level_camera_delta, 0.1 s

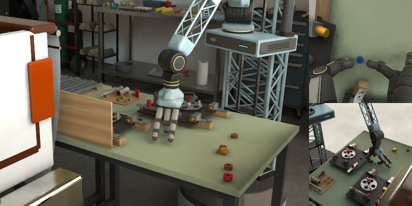R 76 662 1661, 0 100 0, -24 0 -97, 31, tips 0 -28 158, 30 125 157, 0 26 160, -30 125 157. Base. Camera 674, 1 32 95, 100 -2 0

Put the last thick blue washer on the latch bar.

R500508500500500500499t500501499i500500501m500500500r500500501 B500500500
